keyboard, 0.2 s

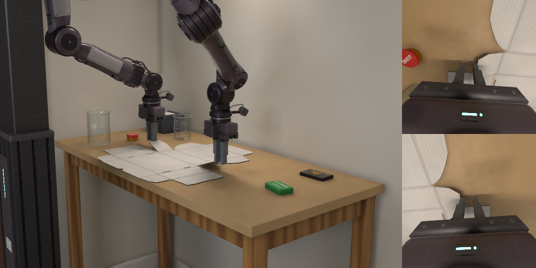R 63 413 1548, 1 100 -1, 61 -1 -79, 19. L -180 413 1858, 0 100 1, 62 1 -79, 19. Base. Camera 450, 0 21 98, 100 0 0

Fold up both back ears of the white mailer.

R> d6 f19 s5 L> a3 f19 w6
